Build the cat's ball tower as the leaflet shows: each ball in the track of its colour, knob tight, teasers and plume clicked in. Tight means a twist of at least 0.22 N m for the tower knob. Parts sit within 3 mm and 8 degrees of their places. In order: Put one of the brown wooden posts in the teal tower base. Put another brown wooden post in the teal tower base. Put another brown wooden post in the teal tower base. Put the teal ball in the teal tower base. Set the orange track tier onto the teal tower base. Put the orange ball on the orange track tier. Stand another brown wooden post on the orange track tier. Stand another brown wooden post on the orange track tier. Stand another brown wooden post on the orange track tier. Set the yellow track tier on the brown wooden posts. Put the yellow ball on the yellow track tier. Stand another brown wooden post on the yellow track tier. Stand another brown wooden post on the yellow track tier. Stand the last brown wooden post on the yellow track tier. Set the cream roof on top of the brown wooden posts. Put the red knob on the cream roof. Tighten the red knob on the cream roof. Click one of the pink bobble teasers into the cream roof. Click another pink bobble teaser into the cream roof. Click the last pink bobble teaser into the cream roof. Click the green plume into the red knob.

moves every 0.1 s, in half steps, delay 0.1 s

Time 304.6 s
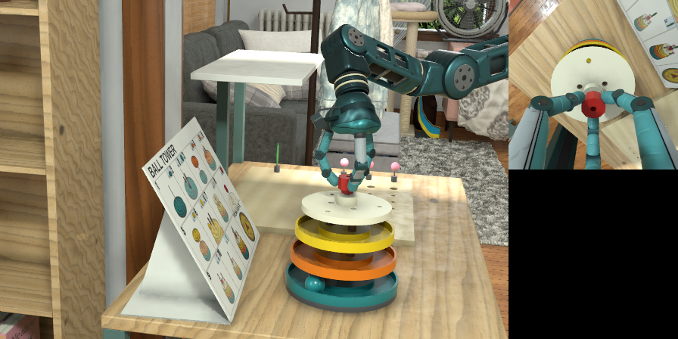C515 R544592570500600501484499599029t500477651i520511651m480512651e597549617

R500498500500598500500
R500498500500608500500t500505498
R500498500499608502500t500507497i490494495m509495496
R500498500499576502500t500508497i489493494m511494495
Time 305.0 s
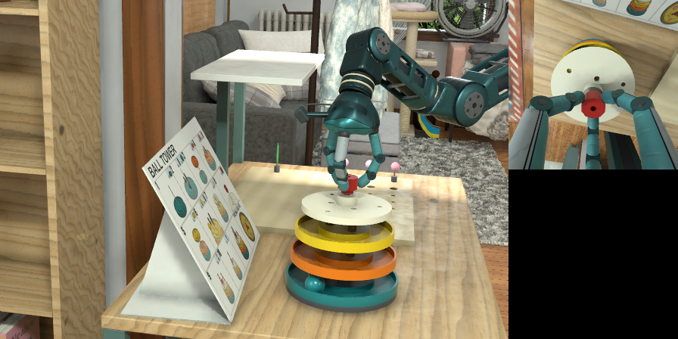C515 R544592570500600501551499586030t500477651i520511652m479512651e603563616

R500498500499534502500i488493494
Rm511494495
hold
Rt500506498i490494496m510495496
Rt500503499i496497498m504498498
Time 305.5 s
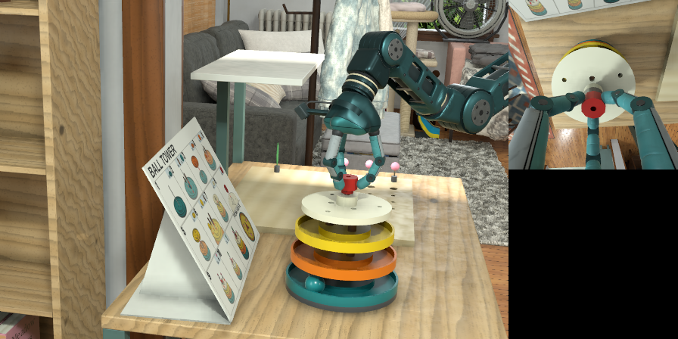C515 R544592570499600500570500571030t500477651i520511651m480512651e605566614

R500498500500496500500t500499500i501500500m499500500
R500498500500464500500t500499500
R502500501501424498500t500498500i501501500m499501500
R499500502501398498500t500498500i501501500m498501500
R499500502500390500500t500500501m500500501
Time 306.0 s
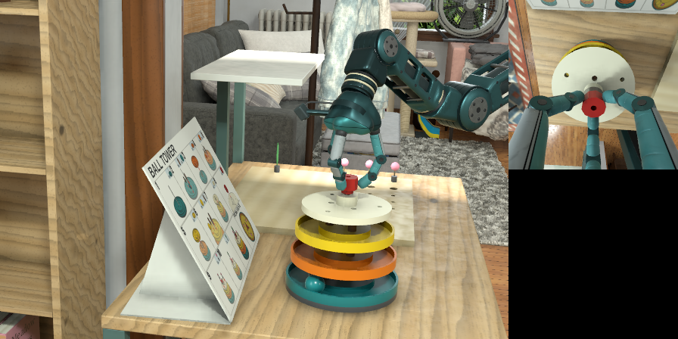C515 R544592570499600501550500587033t500475652i522513652m478513652e604564615

R500500500498404499500t500500501i499499499
R500500500498422499500t500505499i493496498m506496498
R500500500500434500500t500509496i488493495m512493495
R500498500500446500500t500511496i486492495m514492494
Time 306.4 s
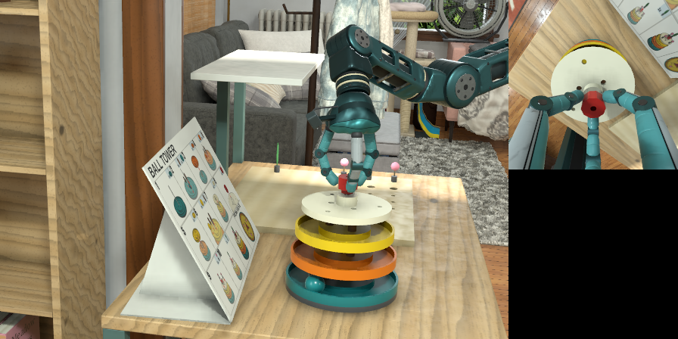C515 R544592570500600500484500599033t500475652i521512651m478513652e598552617

Rt500508497i490494496m510494496
R500498500500502500500
R501498498500538500500
R501498498500562500500i490494495m510494495
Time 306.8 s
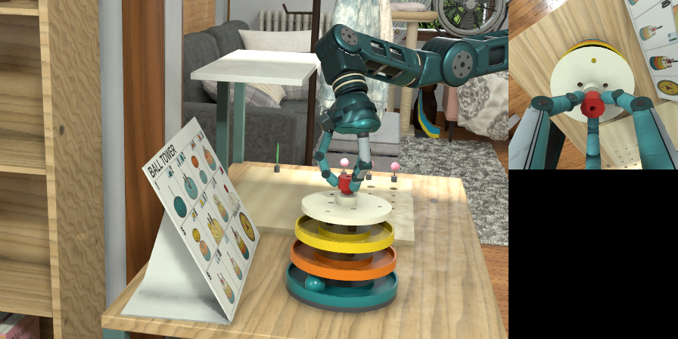C515 R544592570499600500463499593029t500477652i519511651m480512652e596544616

R500500500500576500500t500509497i489493495m511493495
R500500500499592502500t500509496m512493494
R501498498499606502500t500505498i493496497m507496497
R501498498499610502500t500501500i499499500m501499500
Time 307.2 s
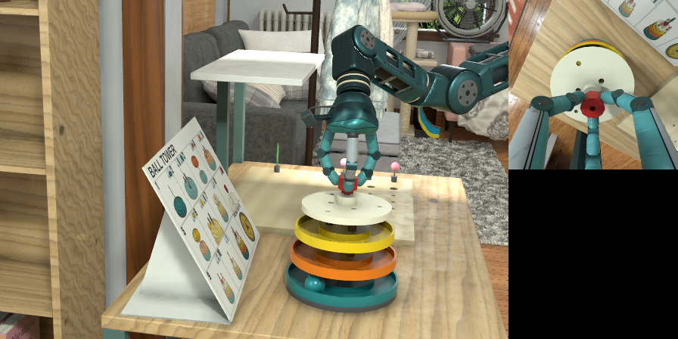C515 R544592570500600501515499599029t500477652i519511651m480512652e600559617

R501498498499578502500t500499500i501500500m499500500
R501500498500498500500t500498500i501501500m499501500
R500500500503426499500t500498500i501501500m498501500
R497500501500394500500t500497500i501501500m497501500
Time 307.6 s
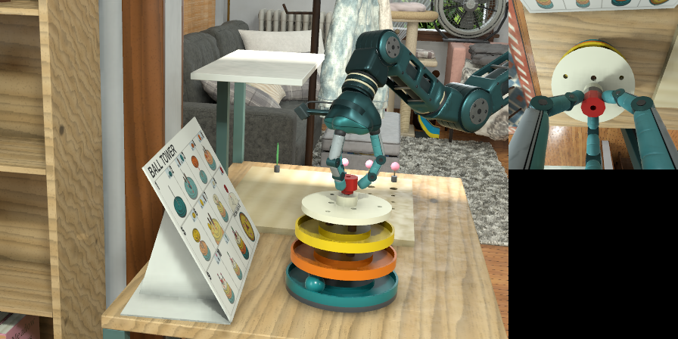C515 R544592570500600500557500582033t500475652i522512652m478512652e604565615

R497500501498396499500t500501500m499500500
R500500500498412499500t500504499i495497498m506497498
R500498500500428500500t500509497i489494496m511493496
R500500500500438500500t500502500i498499500m499500500
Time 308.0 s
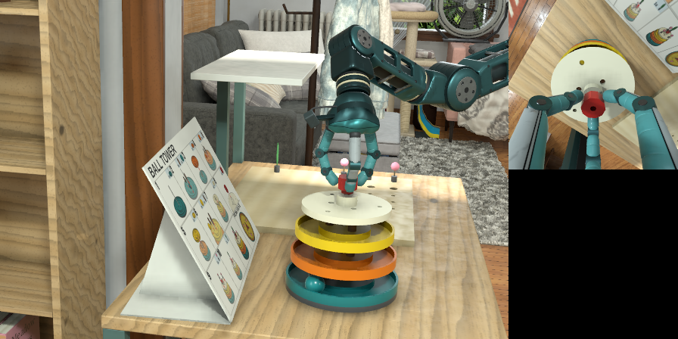C515 R544592570500600500490500600034t500475652i522513652m478513652e598554617

R500498500500458500500t500501499i498499499m502499499
R500498500500484500500t500505498i493496497m508496497
R500500500500520500500t500507497i491495496m509495496
R500500500500552500500t500506498i492496497m508495497
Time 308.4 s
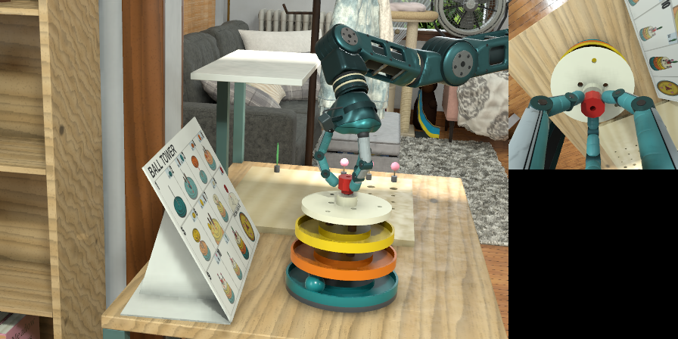C515 R544592570499600500461499592031t500476651i520512652m479512651e595543616

R501500498500570500500t500506498
R501500498500586500500t500507498i492495497
R501500498499600502500t500506498i493496497m507496497
R500500500499608502500t500502499i497498499m503498499
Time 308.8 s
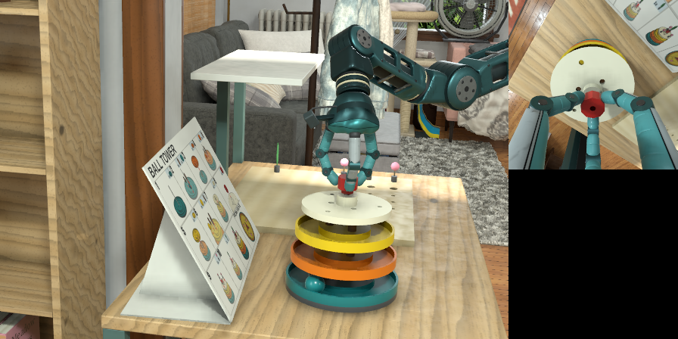C515 R544592570500600501506499600030t500477651i520511651m480512651e599557617

R501500498499606502500t500499500i501500500m499500500
R501500498500542500500t500499500
R500500500502456501500t500498500i502501500m498501500
R499500502502402501500t500497500m498501500
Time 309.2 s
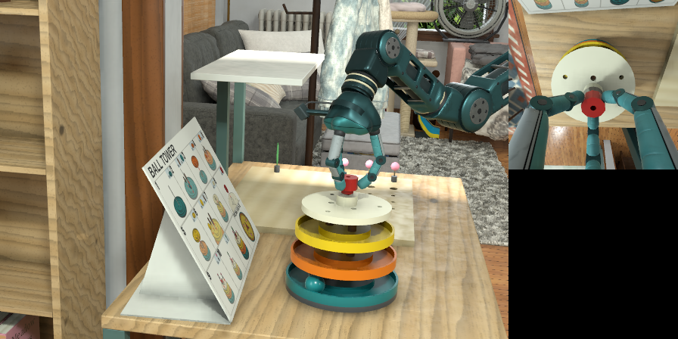C515 R544592570500600500562500579033t500476652i522513652m479512652e605565615

R497500501500390500500t500500501m500500501
R498500499498404499500t500501500i498499500m501499500
R500498500498422499500t500506499i493496498m507496498
R500498500500434500500t500509496i488493495m512493494
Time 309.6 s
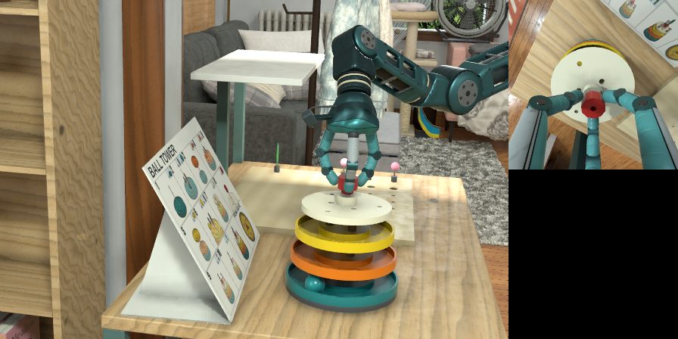C515 R544592570499600500497499600035t500474652i522513652m477513652e599556617

R500498500500446500500t500509496i487493494m513493494
Rm511494495
R500498500500502500500t500506498i490494496m509495497
R500498500500536500500t500504499i493496497m507496498
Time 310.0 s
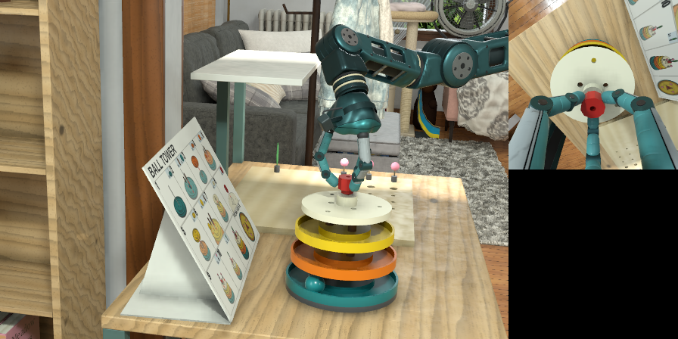C515 R544592570499600500462500592029t500477651i520511651m480511651e595543616

R501498498500560500500m506496497
R501500498500578500500t500505498
R501500498500594500500m507496497
R500498500499606502500t500503499i495497498m504497498
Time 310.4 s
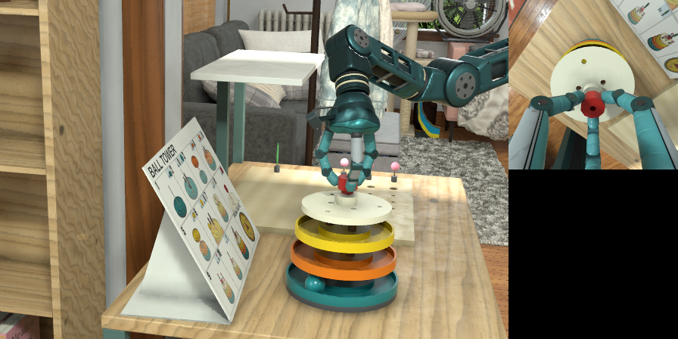C515 R544592570500600501497499600030t500476652i520512652m480512651e599555617

R500498500499610502500t500501500i499500500m501500500
R501498498499578502500t500499500i501500500m499500500
R501500498500498500500t500498500i501501500m499501500
R500500500502426501500t500497500i501501500m498501500
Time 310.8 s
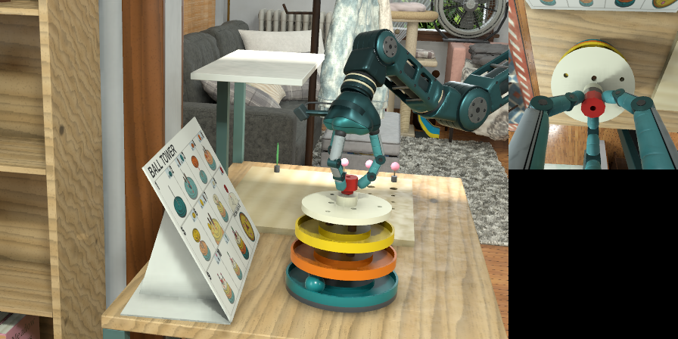C515 R544592570500600500561500579032t500476652i521512652m479512652e605565615

R497500501502394501500t500497500i501501499m498501500
R497500501500396500500t500503501i500500501m502499501
R500500500498412499500t500504500i495497499m504498499
R502500501498428499500t500508497i490494496m510494496
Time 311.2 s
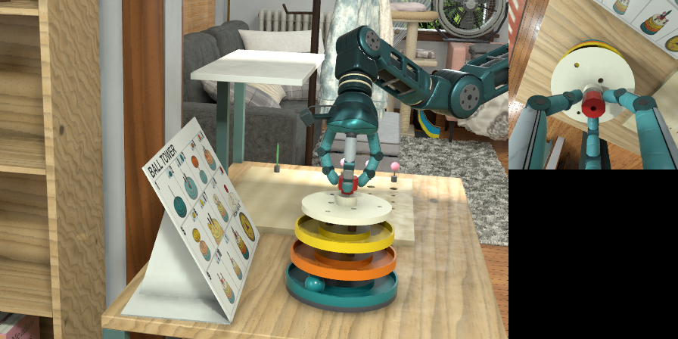C515 R544592570499600501505499600036t500473652i523513652m477513652e600557617

R499500502500438500500t500509496i486492494m513492494
R500498500500458500500t500505498i491495496m508496497
R500498500500484500500t500504498i493496497
R500498500500520500500
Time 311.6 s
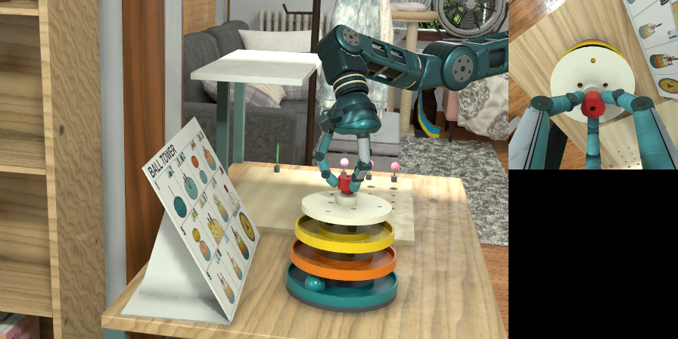C515 R544593570499600500463500593030t500477651i520512652m480512651e596544616

R500498500500552500500m507496497
R500498500500570500500
R500498500500586500500
R500498500500600500500t500504499i494496498m506496498
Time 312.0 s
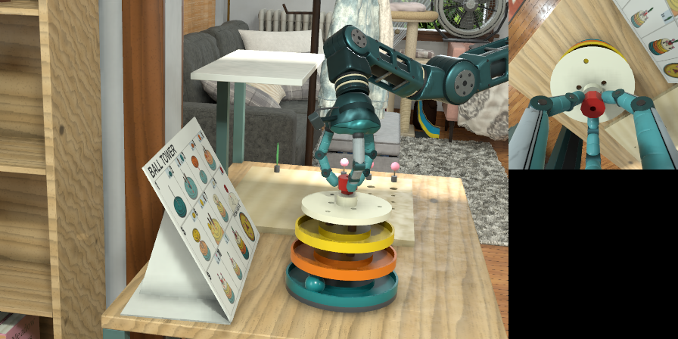C515 R544593570500600501490499600030t500476651i520512652m480512652e598554617

R500498500499608502500t500502499i498498499m502498499
R500498500499606502500t500499500i501500500m499500500
R501498498499540502500t500499500
R501500498500456500500t500498500i502501500m499501500
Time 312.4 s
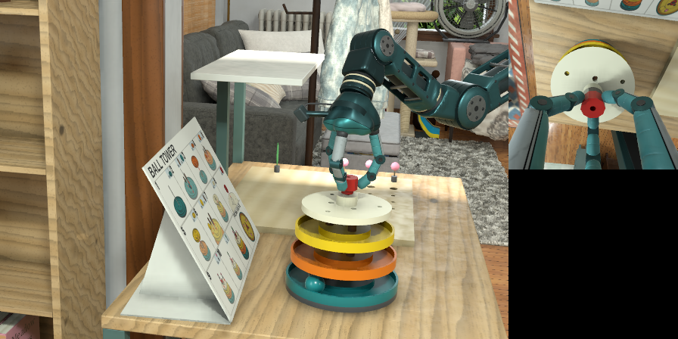C515 R544592570500600500559500581032t500476651i521512652m479512652e604565615

R500500500503402499500t500498500i502501500m498501500
R499500502501390498500t500500501m500500501
R500500500498404499500t500500501i499499500m501499500
R500500500498422499500t500504499i493496498m507496498
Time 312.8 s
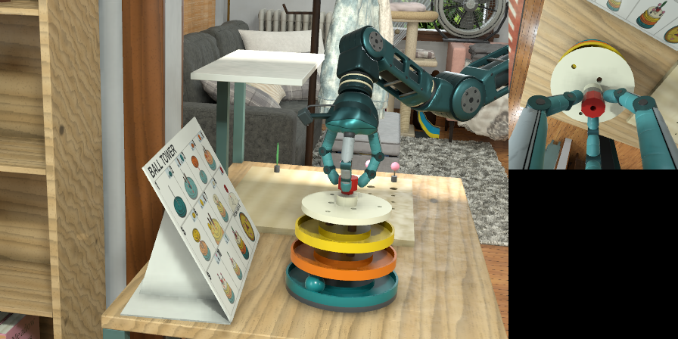C515 R544592570500600501513499599036t500474652i523513652m477513652e600559616

R500500500500434500500t500508496i487493495m513493494
R500498500500446500500t500510496i487492494m514492493
R500498500498470499500m512493494
Rt500508497
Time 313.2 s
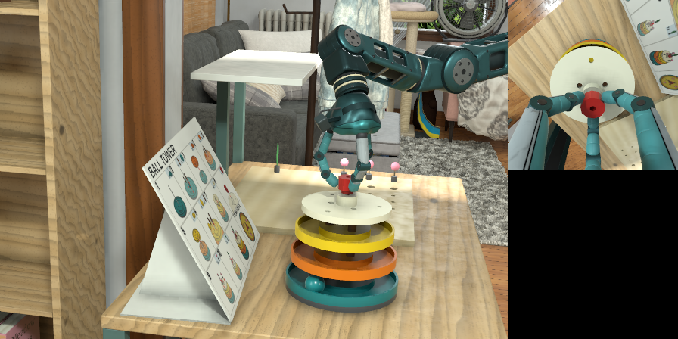C515 R544593570499600501465499594029t500476651i520512651m480511651e596545616

R501498498500498500500
hold
hold
hold
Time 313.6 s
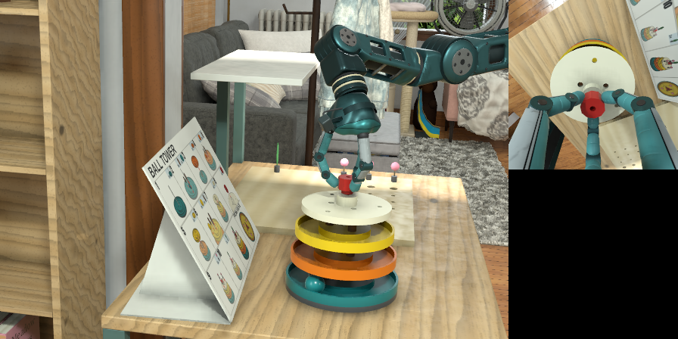C515 R544593570500600500460500592029t500477651i520512651m481511651e595542616

R500498500500528500500
R501498498500554500500
R501498498499568502500
R501498498499582502500
